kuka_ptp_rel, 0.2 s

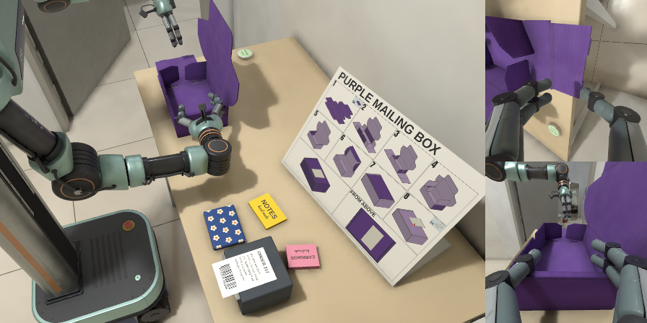R joints 10 -3 71 82 -86 -14, 472 18 890, 4 99 -11, 99 -3 10, 72, tips 0 -45 146, 12 44 147, -12 44 146. L joints 11 42 80 72 -88 -94, 489 392 869, 14 -50 -85, 0 86 -51, 40, tips 0 29 146, 12 -28 147, -12 -28 147. Torso joints 751. Base. Camera 324 -825 1623, 21 62 -76, 95 -32 -1

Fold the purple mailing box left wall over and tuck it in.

R: PTP_REL {A1 -0.28, A2 -0.02, A3 0.23, A4 -0.02, A5 0.01, A6 -0.15}
R: SET_middle({middle_x 0.0, middle_y 0.6, middle_z 1.1})
L: PTP_REL {A1 1.33, A2 -0.62, A3 -0.35, A4 0.79, A5 -2.53, A6 7.83}
L: GRIP(40.3)
